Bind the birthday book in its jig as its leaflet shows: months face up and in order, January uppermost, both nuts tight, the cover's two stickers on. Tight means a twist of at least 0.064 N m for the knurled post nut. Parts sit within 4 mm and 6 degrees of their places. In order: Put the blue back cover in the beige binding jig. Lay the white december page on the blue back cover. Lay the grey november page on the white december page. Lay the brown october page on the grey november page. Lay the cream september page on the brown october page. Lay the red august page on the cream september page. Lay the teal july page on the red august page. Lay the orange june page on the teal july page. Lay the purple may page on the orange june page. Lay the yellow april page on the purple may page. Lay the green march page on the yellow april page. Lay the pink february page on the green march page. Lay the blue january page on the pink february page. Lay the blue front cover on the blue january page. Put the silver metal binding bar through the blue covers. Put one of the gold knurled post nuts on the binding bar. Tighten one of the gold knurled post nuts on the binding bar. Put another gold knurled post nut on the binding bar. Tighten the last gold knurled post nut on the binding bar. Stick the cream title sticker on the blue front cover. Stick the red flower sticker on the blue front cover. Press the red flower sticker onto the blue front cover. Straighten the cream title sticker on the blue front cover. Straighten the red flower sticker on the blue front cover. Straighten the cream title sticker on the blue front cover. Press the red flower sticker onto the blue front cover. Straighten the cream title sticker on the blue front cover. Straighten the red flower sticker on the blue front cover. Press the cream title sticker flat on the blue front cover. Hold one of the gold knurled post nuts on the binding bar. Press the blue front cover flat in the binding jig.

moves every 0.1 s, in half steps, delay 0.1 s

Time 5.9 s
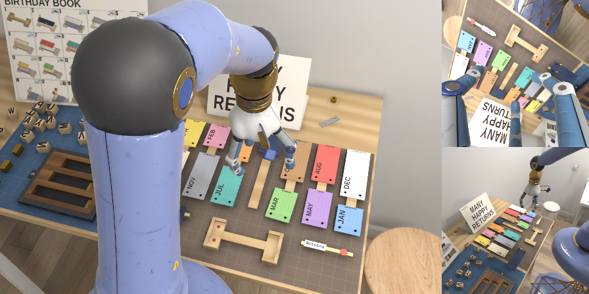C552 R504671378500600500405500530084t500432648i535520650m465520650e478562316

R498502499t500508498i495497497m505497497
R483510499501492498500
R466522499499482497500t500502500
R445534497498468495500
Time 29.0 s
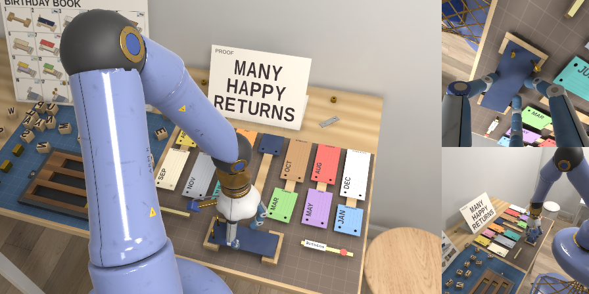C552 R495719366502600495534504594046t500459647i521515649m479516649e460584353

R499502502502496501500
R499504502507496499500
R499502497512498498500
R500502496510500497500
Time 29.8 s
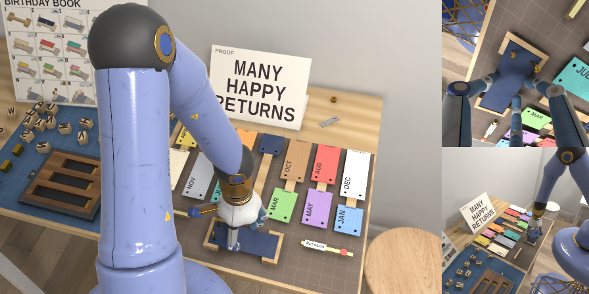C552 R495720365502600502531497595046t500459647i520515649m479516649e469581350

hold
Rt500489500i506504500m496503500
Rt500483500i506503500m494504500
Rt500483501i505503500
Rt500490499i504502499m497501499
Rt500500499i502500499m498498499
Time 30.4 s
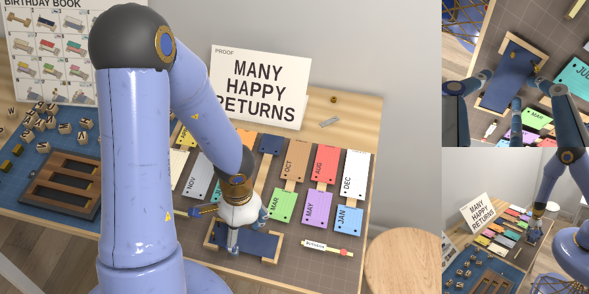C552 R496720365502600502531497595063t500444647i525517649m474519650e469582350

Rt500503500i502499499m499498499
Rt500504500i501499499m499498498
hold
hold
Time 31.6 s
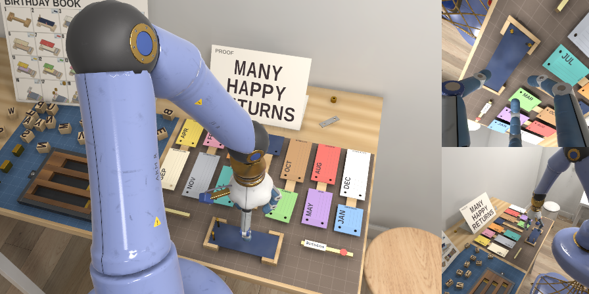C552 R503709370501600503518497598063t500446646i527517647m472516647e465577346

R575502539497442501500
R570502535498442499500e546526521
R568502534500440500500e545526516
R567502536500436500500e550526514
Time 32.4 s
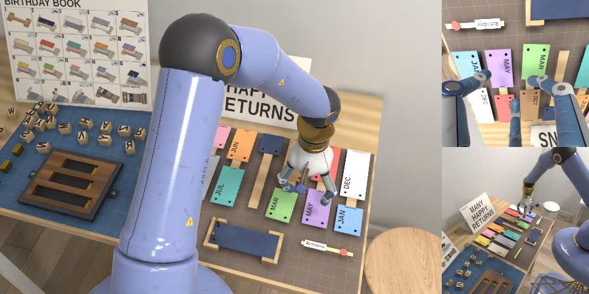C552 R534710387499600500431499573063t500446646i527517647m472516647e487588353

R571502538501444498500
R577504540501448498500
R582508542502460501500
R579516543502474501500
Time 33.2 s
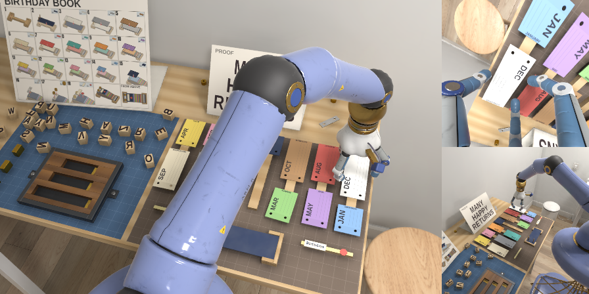C552 R560717401499600499404500529063t500446646i527517647m472516647e508609358

hold
hold
R496500498
R495502496
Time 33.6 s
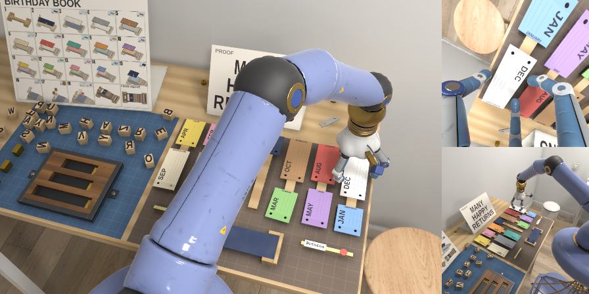C552 R560717401500600500405500530063t500446646i527517647m472516647e508609358

R495506496
R498514499
R500516500
R500512500
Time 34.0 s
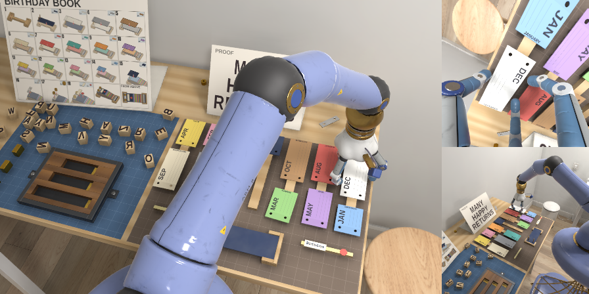C552 R559719400500600500405500530063t500446646i527517647m472516647e508610358

R500508500
R500506500
hold
hold
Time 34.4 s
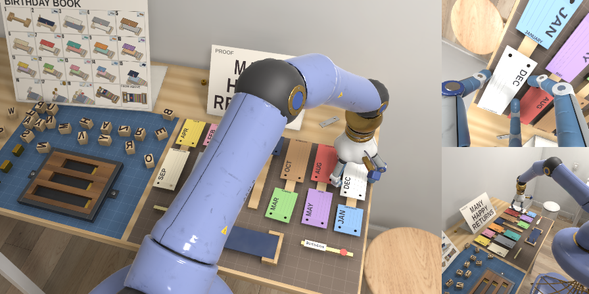C552 R560721400500600500405500530063t500446646i527517647m472516647e509611358

hold
Rt500514500i495496500m505497500
hold
Rt500513500i495496500m505497500
Rt500512499i495496500m505497500
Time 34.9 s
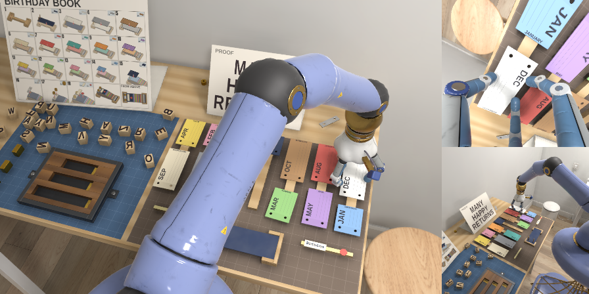C552 R560721400500600500405500530053t500456647i525515647m475515647e509611358

Rt500512499i495496500m504497501
Rt500513499i495495500
Rt500515498i495494499m505494500
Rt500517496
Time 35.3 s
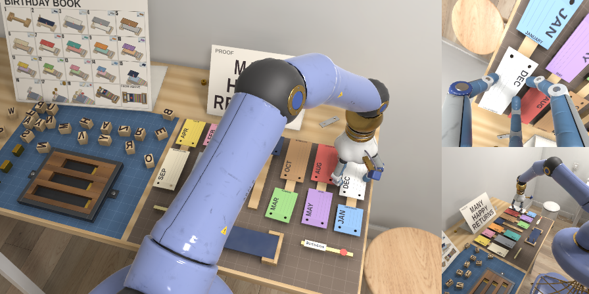C552 R560721400500600500405500530049t500459648i524516649m477515649e509611358

Ri495493498
hold
hold
R498486499e490494503
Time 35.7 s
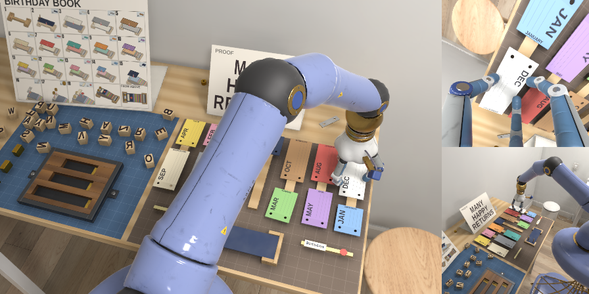C552 R560721400500600500405500530049t500460647i524517649m477516650e509611358

R496466498500502500500
R484444491500512500500
R468436483500524500500
R449456472500538500500
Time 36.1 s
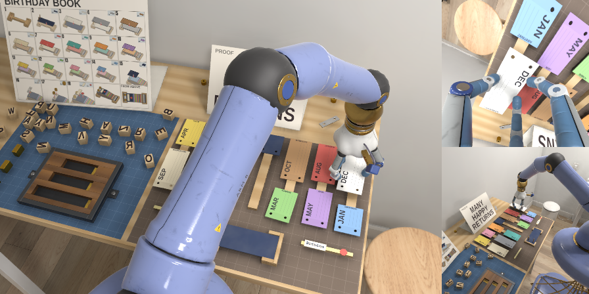C552 R557712399500600501407500536049t500461647i524517650m477517650e505605357

R433480464499550502500
R430494460497556501500
R432498461497560501500
R435498465499562502500
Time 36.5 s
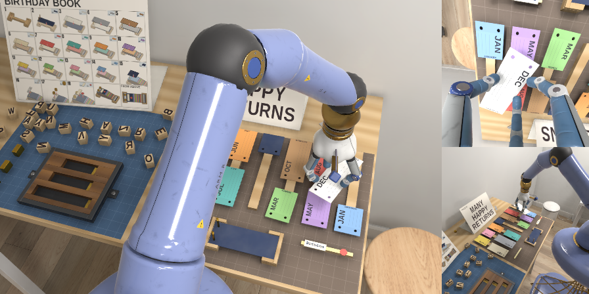C552 R543708391501600501427500569049t500461647i524517650m477517650e495593355

R436498465499564502500e445474497
R436500465497562501500
R435500465498562499500
R437498463500560500500
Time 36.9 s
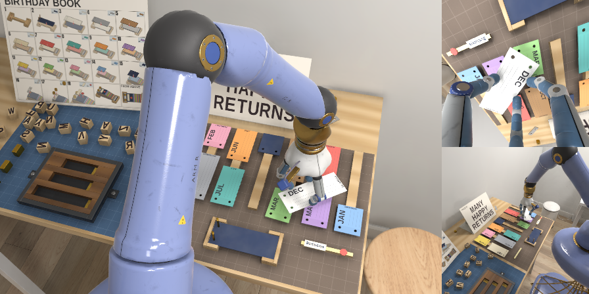C552 R529708383500600500468500595049t500461647i524517650m477517650e483587353

R435498463499560502500
R433498464497556501500
R427498462497552501500
R421500455499542502500e449478477
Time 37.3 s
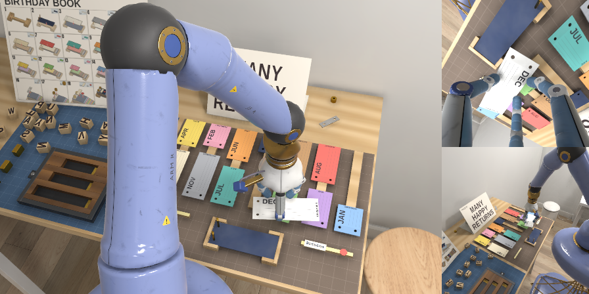C552 R514707375500600500513500599049t500461647i524517650m477517650e472581350

R423504456500526500500
R440506467500512500500
R461508480
R479508489497500501500
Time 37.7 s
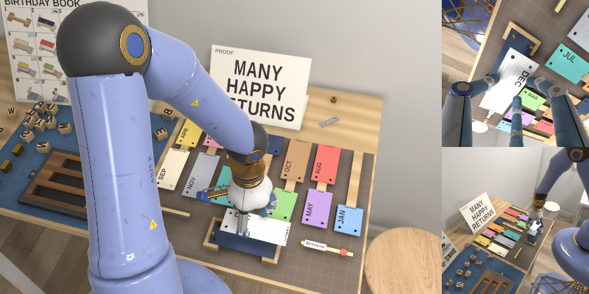C552 R500708366501600501530499595049t500461647i524517650m477517650e463576344

R490504494
R495500496499500502500
hold
hold
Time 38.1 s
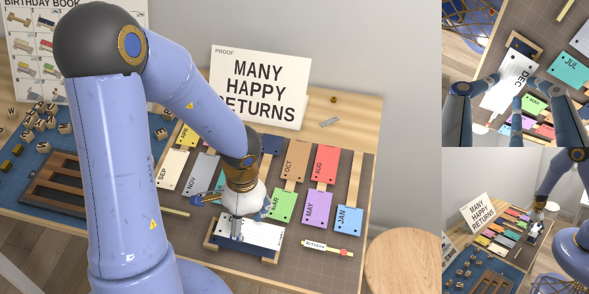C552 R497709365500600500530500595049t500461647i524517650m477517650e463576343

R499500502
hold
hold
R487500499503500497500
R476500501506498496500
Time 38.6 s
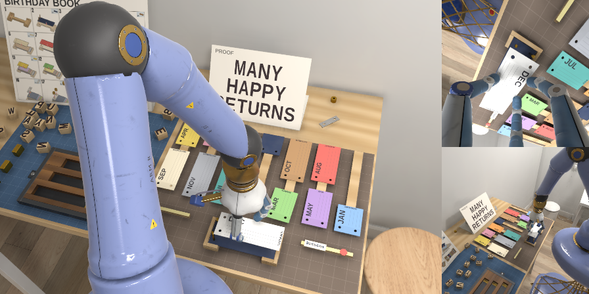C552 R497709365500600500530500595049t500461647i524517650m477517650e463576343

R478502502
R488506502
R497506503
R499504502
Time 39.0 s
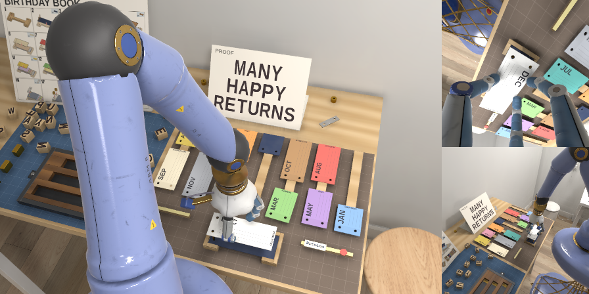C552 R493710365502600503529497596049t500461647i524517650m477517650e461575342

hold
R498500499
hold
R499500497
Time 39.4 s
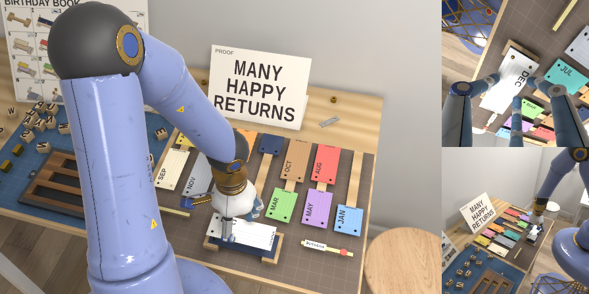C552 R493711365502600503529497596049t500461647i524517650m477517650e462575343

R502502496
hold
R502500501
R504500502
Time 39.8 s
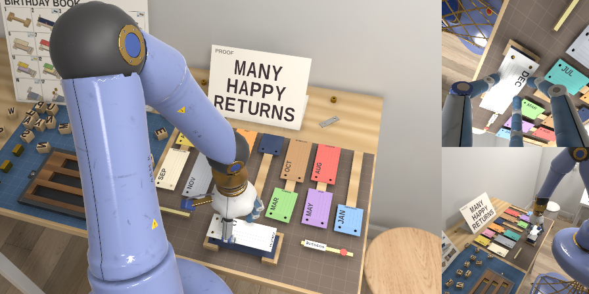C552 R493711365501600503529497596049t500461647i524518650m477517650e462575343

R502502501
R497504501
hold
hold
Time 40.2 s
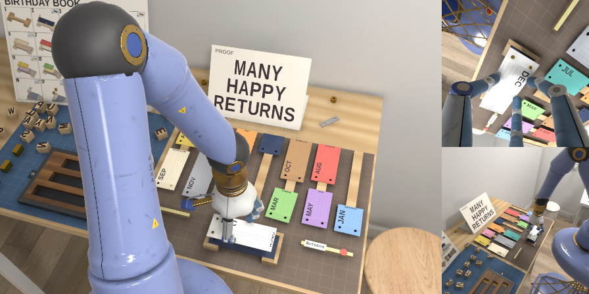C552 R493712365501600503529497596049t500461647i524518650m477517650e462576343

hold
R500508500
R500518500
R500520500
R500518500
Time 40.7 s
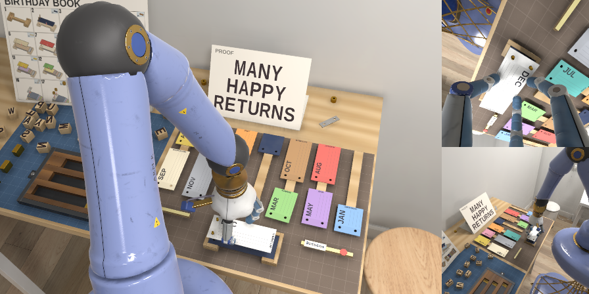C552 R493713365502600503529497596049t500461647i524518650m477517650e464577345

R501518498
R500518500
R501516503495502502500
R502510501490502504500
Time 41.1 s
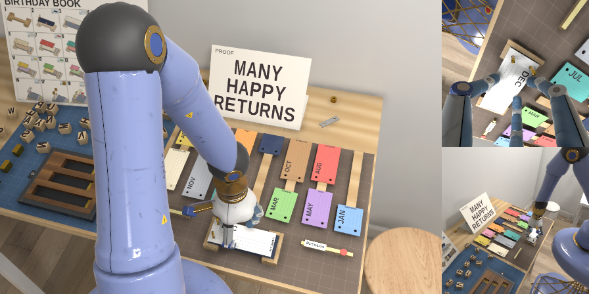C552 R493718365502600503529497596049t500461647i524518650m477517650e467579348

R502504501490500503500
R501502503497496501500
R499502502505498498500
R500502500510500496500t500502499m503494499
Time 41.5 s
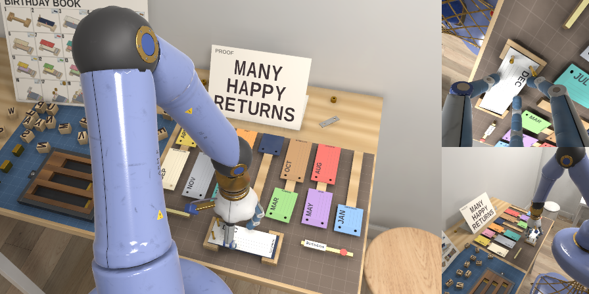C552 R493719366500600497529503596049t500461647i524518650m477517650e464583351

R499502497508500497500
R500500496t500504498
Rt500508497
Rt500511497i496493498
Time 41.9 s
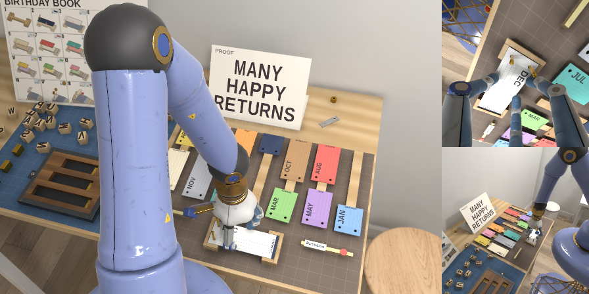C552 R493720366502600502529497596048t500459647i523516649m477516650e468580349

Rt500513497
hold
R500500500500500500500t500489500i502501500m498501500
R500500500t500483501i504501500m496501500
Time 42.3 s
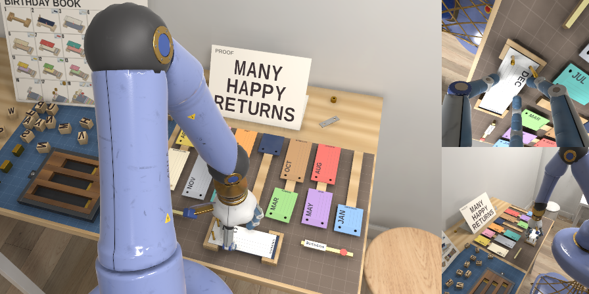C552 R493719365502600502529497596049t500461646i523517649m477517650e468580349

Rt500483501i505502500m495502500
Rt500488499i505502500m495502500
Rt500499499i501501500m498501500
Rt500503500i499499500m501499500
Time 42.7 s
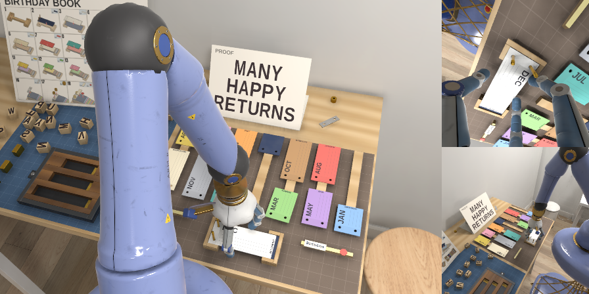C552 R493720365502600503529497596067t500442646i527519649m473519650e469580349

Rt500504500i497498499m502498499
Ri498498499
Ri500499499m500499499
Ri501498499
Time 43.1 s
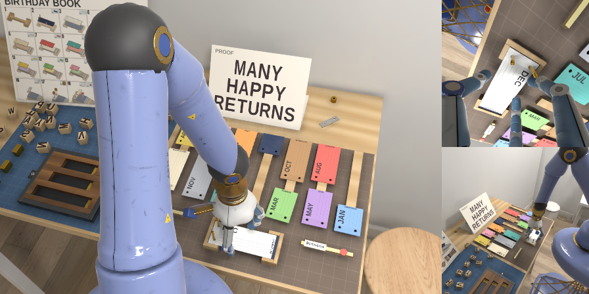C552 R493720365502600503529497596061t500446646i526518649m474517649e469580349

Ri502497498
Rm500499499
Ri503496499
Ri502495500
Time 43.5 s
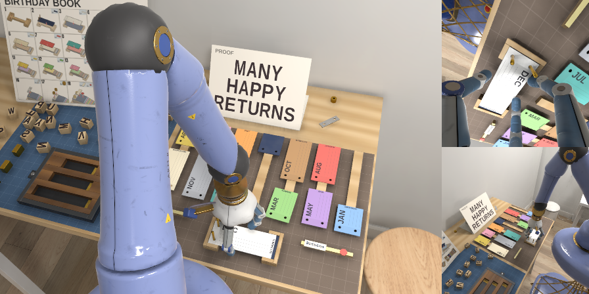C552 R493720366502600503529497596062t500447646i527518647m474517649e469580349

R500498500i502495502
R500496504i501494502
R500486504i499494502
R501466503i497496501
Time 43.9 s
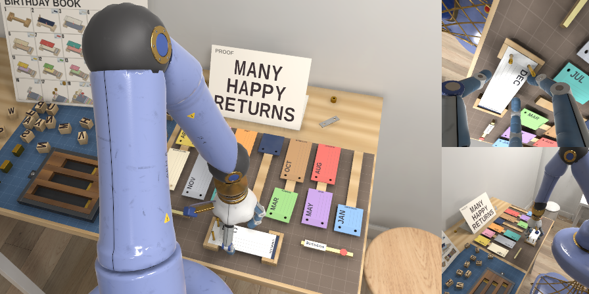C552 R493719366502600503529497596062t500447646i529515649m474516648e468580349

R492454510500486500500i495500499
R478454528499462502500i496503498e457480474
R467468543499444502500i500504498m499500499e463492485
R462486549498432499500i503502498e477502499
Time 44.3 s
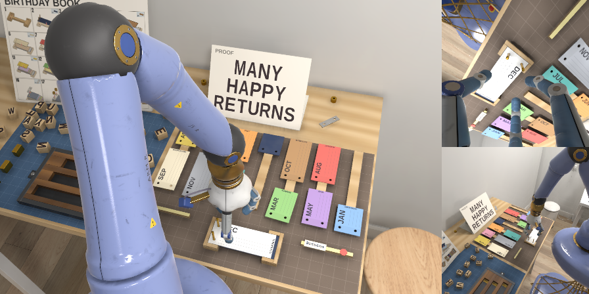C552 R490709370501600503510497599059t500447646i524515648m474516648e461576343

R462500551498428499500t500499500e487508510
R462504551497426501500m499500499e492512514
R463502548499426502500e495512513
R463502548500426500500i501500500e495510511
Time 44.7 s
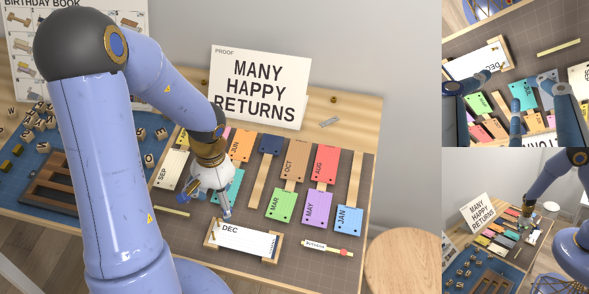C552 R482709380500600501462499593062t500446646i527516647m473516647e457578344

R461502549500426500500m499500500e495512513
R460502551500430500500
R458506554500434500500
R455510557500440500500
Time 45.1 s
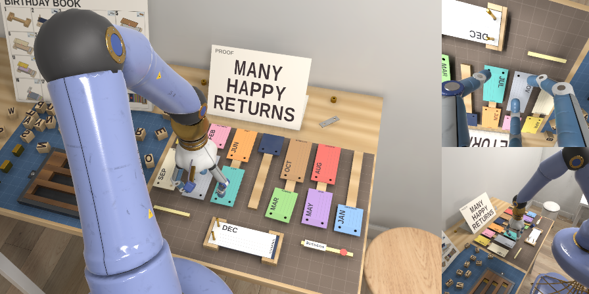C552 R472710392500600500415500552063t500446646i527516647m472516647e455580347

R461522549500460500500
R478536528502482501500
R492534510502496501500
R499516502
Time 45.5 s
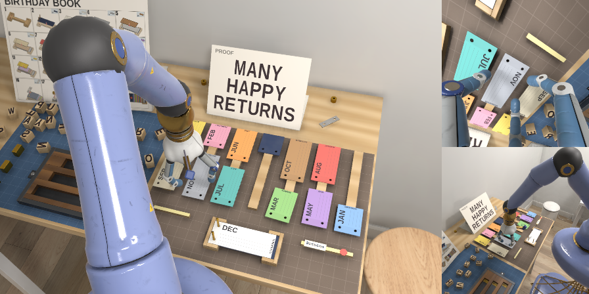C552 R465716401500600500404500529063t500446646i527516647m472516647e453587354

hold
hold
hold
R500510500
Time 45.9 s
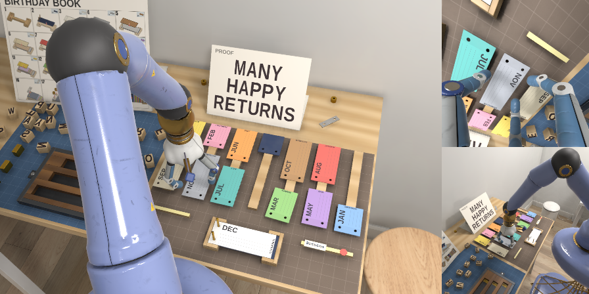C552 R465717401500600500404500529063t500446646i527516647m472516647e453588355

R498520499
R498518499
R501512498
R501508498
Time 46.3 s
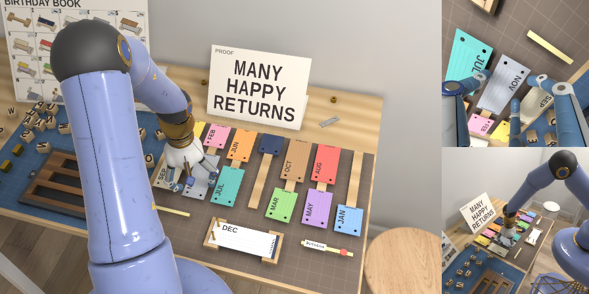C552 R465720401500600500404500530063t500446646i527516647m472516647e453590356

R500506500
hold
hold
hold
Rt500513501i495497501m505497501
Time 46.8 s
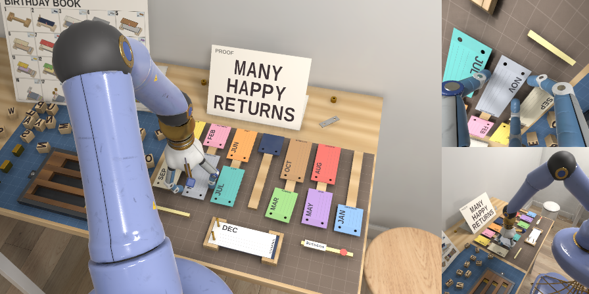C552 R465721401500600500404500530063t500446646i527516647m472516647e454591357

hold
Rt500513500i494497500m505497500
Rt500514498i493496499m507496499
Rt500515498i493496499m507496499
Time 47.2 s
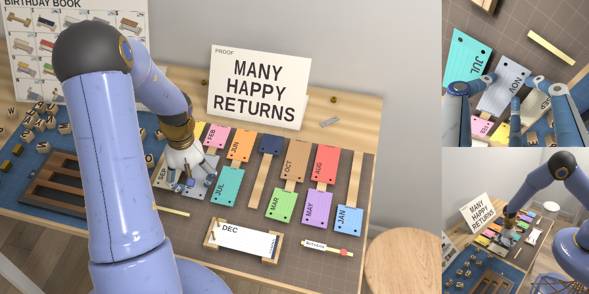C552 R465721401500600500404500530049t500457647i524514648m476514648e454591357

Rt500516497m506495499
R500502500t500517496m507492498
Rt500518495m507489496
Rm506488496
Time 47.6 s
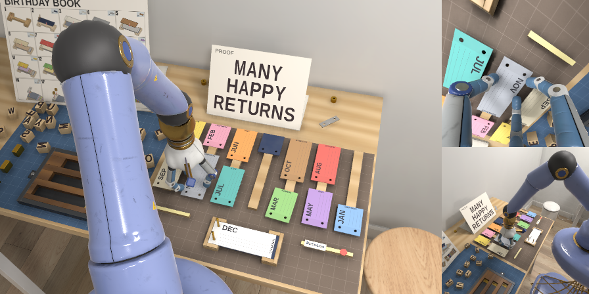C552 R465721401500600500404500530048t500460647i523516649m478516649e454591357

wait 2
R500484500
R501462498500506500500
R506444490500526500500
R515440480500546500500e484462461
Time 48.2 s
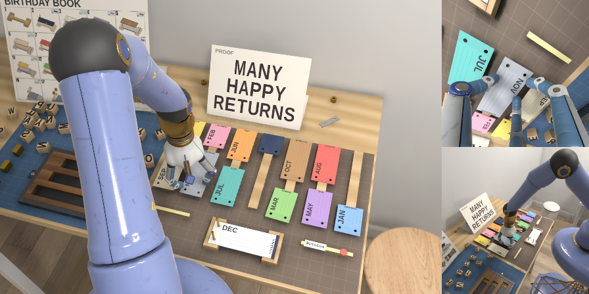C552 R465717400500600500405500531048t500461647i522517649m477516649e453588355

R526458468500560500500e487470469
R535480458500570500500e495480476
R539494453498572499500
R539496453498574499500
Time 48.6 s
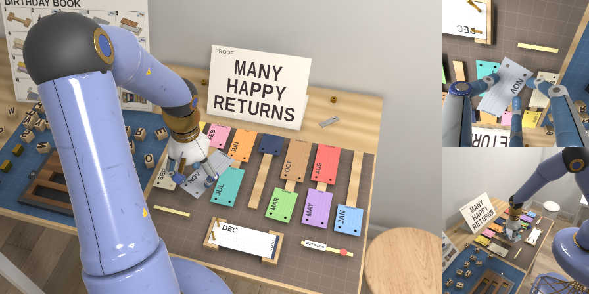C552 R469708395500600501422499563048t500461647i522517649m477516649e451581347

R536498454500576500500
R538498455500574500500
R539498451498574499500
R540500449498570499500e500494496
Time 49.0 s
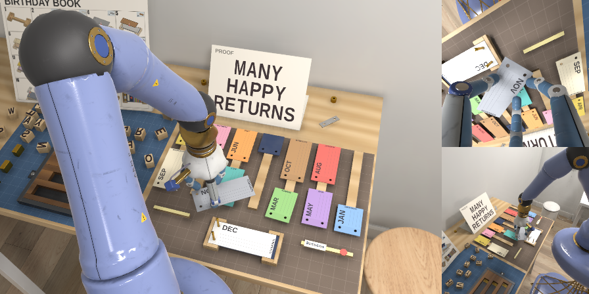C552 R479707383500600501477499597048t500461647i522517649m477516649e453578344

R544500445498564499500e509494495
R548502442500554500500e519492495
R539506451500532500500e525494497
R528508464e523498501
